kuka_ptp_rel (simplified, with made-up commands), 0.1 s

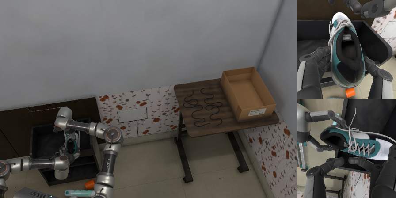R joints 104 35 -97 93 102 -91 51, 641 -219 554, -1 0 -100, 99 12 -1, 9, tips 0 -14 129, 23 102 129, 0 12 131, -23 102 129. L joints 98 -8 -110 92 -153 68 14, 603 -184 470, 84 -34 -43, -38 -93 -1, 75, tips 0 48 145, 23 -42 147, 0 -44 147, -23 -47 147. Torso joints 187. Base. Camera -541 -318 2212, 60 -22 -77, -36 -93 -2

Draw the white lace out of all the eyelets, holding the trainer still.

R: PTP_REL {A1 -0.02, A2 -0.22, A3 -0.06, A4 -0.31, A5 0.22, A6 -0.03, A7 3.09}
R: GRIP(9.6)
L: GRIP(60.0)
